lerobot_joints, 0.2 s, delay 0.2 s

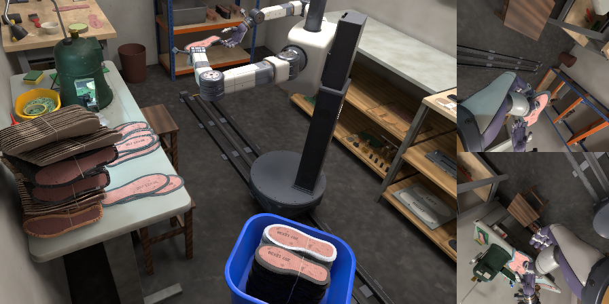R joints 95 67 -100 118 -87 30 -14, 560 -142 926, 51 86 2, 13 -6 -99, 42, tips 15 18 125, 21 75 126, 4 75 126, -12 76 121, -28 78 109. L joints 83 57 -89 110 -95 26 -12, 610 98 925, 50 -86 12, -21 2 98, 0, tips 15 -38 125, 21 -53 126, 4 -51 124, -12 -48 122, -27 -49 109. Torso joints 546. Base. Camera -295 1535 1706, 32 -69 -65, -89 -46 6
{"right_j1.pos": 95.0, "right_j2.pos": 67.1, "right_j3.pos": -100.1, "right_j4.pos": 118.4, "right_j5.pos": -87.4, "right_j6.pos": 29.9, "right_j7.pos": -14.5, "right_grip.pos": 43, "right_thumb_x.pos": 15.3, "right_thumb_y.pos": 18.3, "right_thumb_z.pos": 124.8, "right_index_x.pos": 21.0, "right_index_y.pos": 75.2, "right_index_z.pos": 125.6, "right_middle_x.pos": 3.7, "right_middle_y.pos": 74.5, "right_middle_z.pos": 125.8, "right_ring_x.pos": -12.4, "right_ring_y.pos": 75.6, "right_ring_z.pos": 121.5, "right_little_x.pos": -27.6, "right_little_y.pos": 77.9, "right_little_z.pos": 109.4, "left_j1.pos": 83.3, "left_j2.pos": 57.4, "left_j3.pos": -89.5, "left_j4.pos": 109.8, "left_j5.pos": -94.6, "left_j6.pos": 25.9, "left_j7.pos": -11.8, "left_grip.pos": 0, "left_thumb_x.pos": 15.2, "left_thumb_y.pos": -37.5, "left_thumb_z.pos": 124.6, "left_index_x.pos": 20.8, "left_index_y.pos": -52.8, "left_index_z.pos": 126.2, "left_middle_x.pos": 4.3, "left_middle_y.pos": -50.7, "left_middle_z.pos": 124.1, "left_ring_x.pos": -12.3, "left_ring_y.pos": -47.8, "left_ring_z.pos": 121.6, "left_little_x.pos": -27.2, "left_little_y.pos": -49.0, "left_little_z.pos": 109.5, "t1.pos": 546.2, "forward.pos": 0.0, "left.pos": 0.0, "turn_left.pos": 0.0}

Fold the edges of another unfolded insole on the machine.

{"right_j1.pos": 94.7, "right_j2.pos": 59.2, "right_j3.pos": -99.7, "right_j4.pos": 114.7, "right_j5.pos": -93.5, "right_j6.pos": 29.5, "right_j7.pos": -6.1, "right_grip.pos": 26, "right_thumb_x.pos": 15.4, "right_thumb_y.pos": 26.7, "right_thumb_z.pos": 124.8, "right_index_x.pos": 21.0, "right_index_y.pos": 65.7, "right_index_z.pos": 125.6, "right_middle_x.pos": 3.7, "right_middle_y.pos": 64.9, "right_middle_z.pos": 125.8, "right_ring_x.pos": -12.4, "right_ring_y.pos": 67.6, "right_ring_z.pos": 121.4, "right_little_x.pos": -27.7, "right_little_y.pos": 71.6, "right_little_z.pos": 109.4, "left_j1.pos": 83.2, "left_j2.pos": 57.4, "left_j3.pos": -89.5, "left_j4.pos": 109.8, "left_j5.pos": -94.5, "left_j6.pos": 25.8, "left_j7.pos": -11.9, "left_grip.pos": 0, "left_thumb_x.pos": 17.0, "left_thumb_y.pos": -52.2, "left_thumb_z.pos": 119.6, "left_index_x.pos": 19.8, "left_index_y.pos": -45.3, "left_index_z.pos": 123.7, "left_middle_x.pos": 4.4, "left_middle_y.pos": -47.8, "left_middle_z.pos": 122.6, "left_ring_x.pos": -11.9, "left_ring_y.pos": -45.4, "left_ring_z.pos": 120.4, "left_little_x.pos": -28.0, "left_little_y.pos": -49.8, "left_little_z.pos": 109.4, "t1.pos": 546.3, "forward.pos": 0.1, "left.pos": -0.1, "turn_left.pos": 0.0}
